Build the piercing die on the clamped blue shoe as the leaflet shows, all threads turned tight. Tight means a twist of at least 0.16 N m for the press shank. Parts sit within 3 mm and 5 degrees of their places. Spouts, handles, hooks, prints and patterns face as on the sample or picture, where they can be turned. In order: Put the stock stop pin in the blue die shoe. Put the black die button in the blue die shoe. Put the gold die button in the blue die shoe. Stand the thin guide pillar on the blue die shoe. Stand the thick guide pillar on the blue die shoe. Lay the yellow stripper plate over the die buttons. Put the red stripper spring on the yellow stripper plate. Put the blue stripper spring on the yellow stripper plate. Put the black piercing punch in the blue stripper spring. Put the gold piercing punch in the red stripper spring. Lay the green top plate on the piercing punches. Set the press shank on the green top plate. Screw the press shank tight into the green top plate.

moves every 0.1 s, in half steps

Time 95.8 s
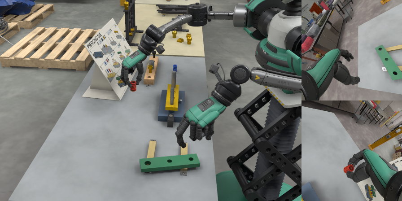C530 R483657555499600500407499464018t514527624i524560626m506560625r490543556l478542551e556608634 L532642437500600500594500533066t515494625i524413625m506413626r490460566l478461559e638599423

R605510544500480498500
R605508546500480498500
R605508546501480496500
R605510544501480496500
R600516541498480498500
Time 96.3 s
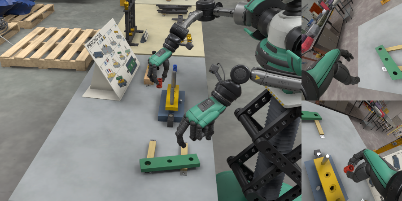C530 R511660567499600500414499449018t514527624i524560626m506560625r490543556l478542551e570609656 L532642437500600500594500533066t515494625i524413625m506413626r490460566l478461559e638599423

R590522539498482498500
R567528530500488498500
R536530515500494498500
R511524504
R502512500
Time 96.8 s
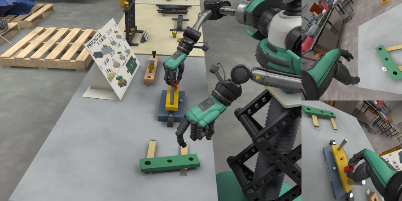C530 R525666573499600499419499441018t514527624i524560626m506560625r490543556l478542551e580610665 L532642437500600500594500533066t515494625i524413625m506413626r490460566l478461559e638599423

Rt502515496i498489496
hold
hold
hold
hold
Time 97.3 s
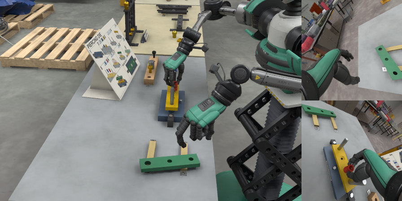C530 R525667573500600500419500441018t514527624i524560625m506560625r490543556l478542551e580610665 L532642437500600500594500533066t515494625i524413625m506413626r490460566l478461559e638599423

R496502499498500500500
R496504501496500499500
R496504501494500499500
R498504502
R498506500
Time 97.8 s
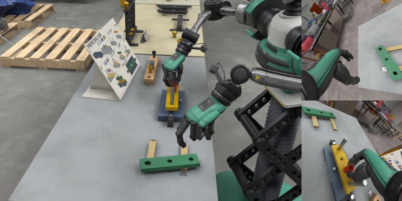C530 R524668573500600496419498441018t514527624i524560625m506560625r490543556l478542551e581611665 L532642437500600500594500533066t515494625i524413625m506413626r490460566l478461559e638599423

R498508500
R496508501
R494510501
R498510502
R500508500
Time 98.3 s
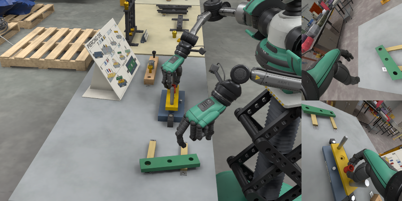C530 R524671573501600497419499441018t514527624i524560625m506560625r490543556l478542551e580612665 L532642437500600500594500533066t515494625i524413625m506413626r490460566l478461559e638599423

hold
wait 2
Rt501508498i499494498m500498499
Rt500501500i500499500m500499500
R500498500t500499500i500501500m500501500
Rt500499500i500502500m500502500
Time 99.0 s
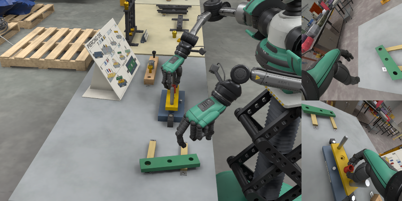C530 R524671573501600497419498441021t514525624i524561626m506561625r490543556l478542551e580612665 L532642437500600500594500533066t515494625i524413625m506413626r490460566l478461559e638599423

Rt500498500i500502500m500503500
Rt500498500i500503500m500503500
Rt501493500i500511500m500510500r500499502l501498502
Rt501495500r500498506l500499503
Rt501498500i499507500m500507500r500499505l501498505
Rr500499503l500499503
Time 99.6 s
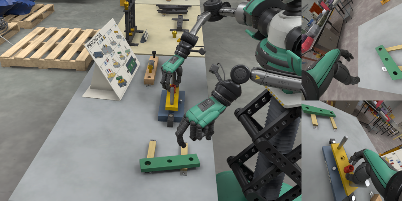C530 R523671573501600497419498441037t515520624i524572626m506571625r490541561l478541554e580612665 L532642437500600500594500533066t515494625i524413625m506413626r490460566l478461559e638599423

Rr500500502
Rt500501500r500500502l500500502
Rr500500502
Rr500500502
Rr500500502l500500502
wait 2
R502480500r500499501l501499501
R502458502
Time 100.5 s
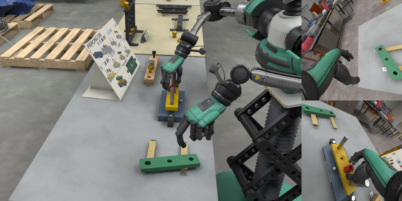C530 R524670573501600497419498441036t515521624i523572626m506572625r490541565l478539559e581611665 L532642437500600500594500533066t515494625i524413625m506413626r490460566l478461559e638599423

R501432504500506500500
R502416513500516500500
R503416533502524500500
R507428557502528498500
R508460579502526498500
